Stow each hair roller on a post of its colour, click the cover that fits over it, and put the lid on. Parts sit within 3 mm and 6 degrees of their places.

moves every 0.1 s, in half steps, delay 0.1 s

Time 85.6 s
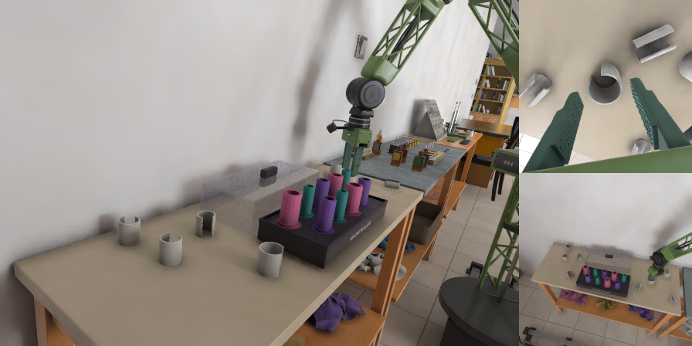C516 R584570509500600500485500599059e643409520

R500518500
R500530500
R500538500
R500534500
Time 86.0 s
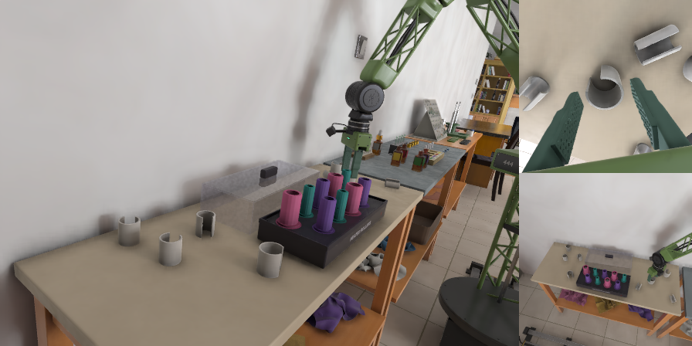C516 R584575509500600500485500599059e640412520

R499524498
R500512500
R500506500
hold
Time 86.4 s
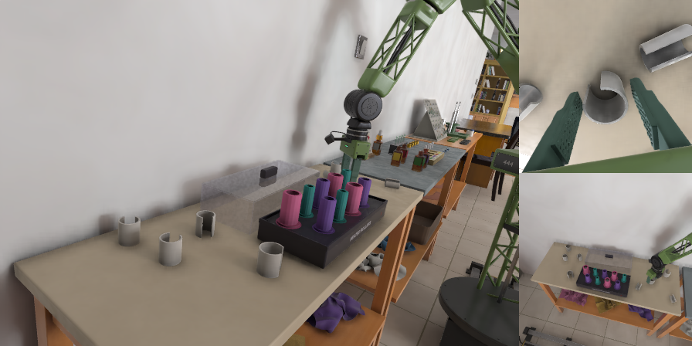C516 R584579509500600500485500599059e639415519

hold
R500500500498500501475
hold
hold
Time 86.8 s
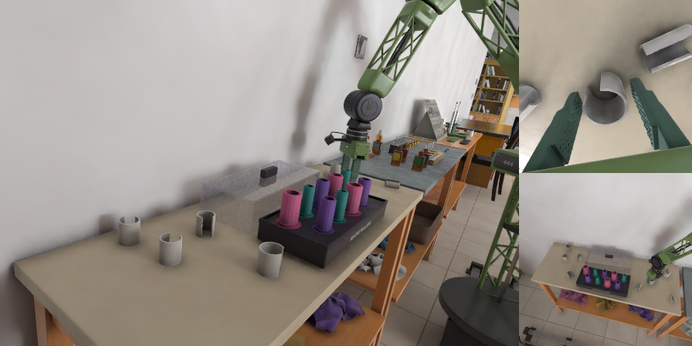C516 R584579509500600500485500599055e639415520

hold
hold
hold
R500498500
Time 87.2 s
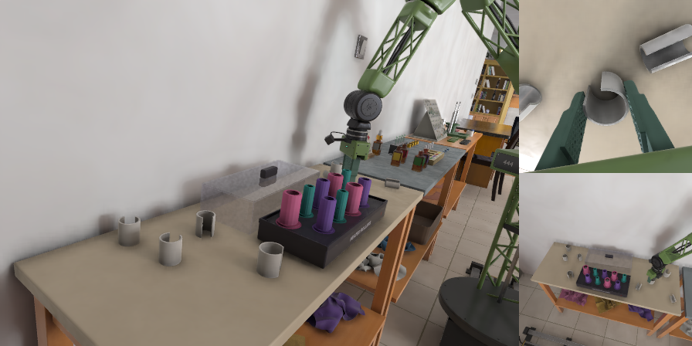C516 R584579509500600499485500599044e639415520

R500486500
R500468500
R500438500
R498412494
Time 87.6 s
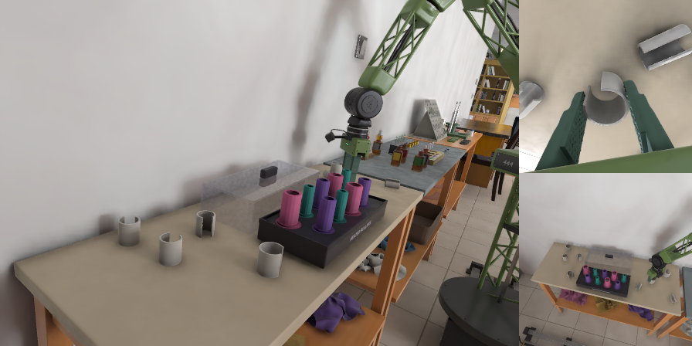C516 R584574509500600500485500599044e642410520

R491398476
R479398450
R467420422
R458448400
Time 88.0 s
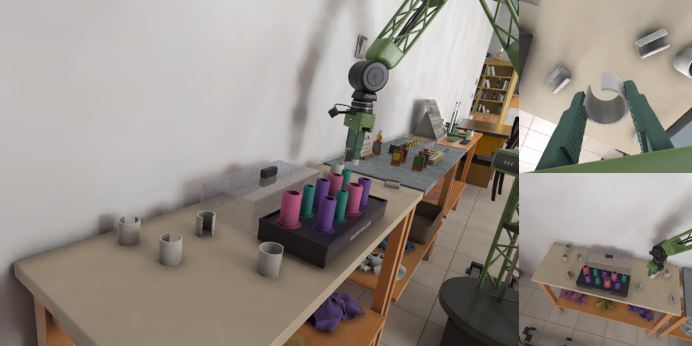C516 R580553501500600500485500599044e652400516

R451476385
R450488381
R450494381
R449496386
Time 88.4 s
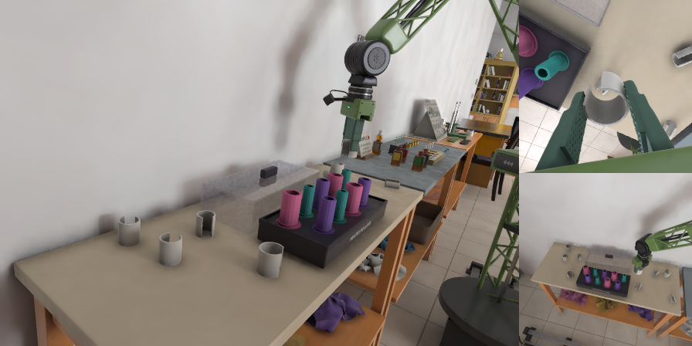C516 R570547476500600500485500599044e650407502

R455498397
R460502408
R470508426
R477512444
